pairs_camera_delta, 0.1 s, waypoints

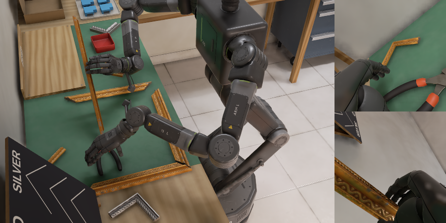R -302 -156 1481, -95 15 -26, 26 -2 -97, 40, tips 15 15 124, 21 69 126, 4 70 126, -12 67 121, -28 87 110. L -226 161 1379, -15 75 65, 94 -9 32, 96, tips 15 13 123, 21 -106 124, 4 -107 125, -12 -107 122, -28 -104 102. Base. Camera 1109, 0 -73 -69

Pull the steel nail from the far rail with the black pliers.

R: position x=+0 y=+2 z=+0 rotation rx=+0.0 ry=+0.4 rz=-0.1 grip=-14 thumb thumb_x=+3 thumb_y=+40 thumb_z=-13 index index_x=-1 index_y=-25 index_z=-9 middle middle_x=+1 middle_y=-13 middle_z=-5 ring ring_x=+1 ring_y=-3 ring_z=-1 little little_x=+0 little_y=+1 little_z=+0 | L: position x=+6 y=-3 z=+5 rotation rx=+0.3 ry=-0.3 rz=-1.3 thumb thumb_x=+0 thumb_y=+0 thumb_z=-1 middle middle_x=+0 middle_y=+0 middle_z=+0 little little_x=+0 little_y=+0 little_z=+0 | base forward=-1 left=+0 turn_left=+0.0
